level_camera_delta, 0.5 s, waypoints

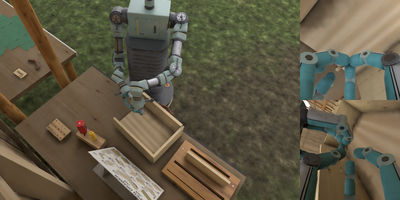R -78 1250 712, 52 22 -82, -12 97 19, 16, tips 0 -16 147, 14 8 147, -13 8 147. L -47 1255 666, 4 99 -15, 53 -15 -83, 1, tips 0 7 132, 8 -5 133, -8 -4 133. Base. Camera 2141, 2 86 52, 100 -2 0

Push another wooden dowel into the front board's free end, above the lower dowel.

R510497485504496502501t500500500i500500500m500500500 L500500500500500500499t500498498i494501497m506501497 B500500500
